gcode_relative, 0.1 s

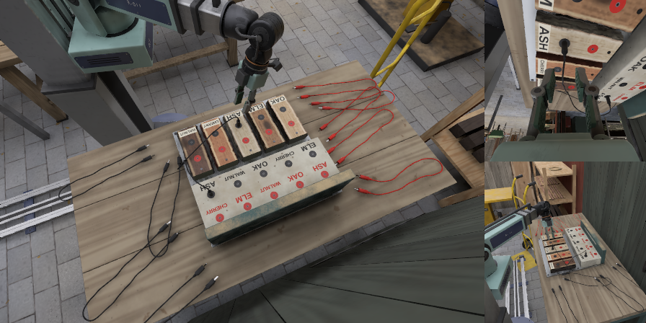R 432 -336 979, -28 -16 -95, 51 -86 0, 30. Base. Camera 373 -808 1606, 5 41 -91, 99 -13 -1

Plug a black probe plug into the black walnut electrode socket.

G91 G1 X-19.5 Y-11.5 Z3.9 A2.1 B-3.5 C0.1 S29.8
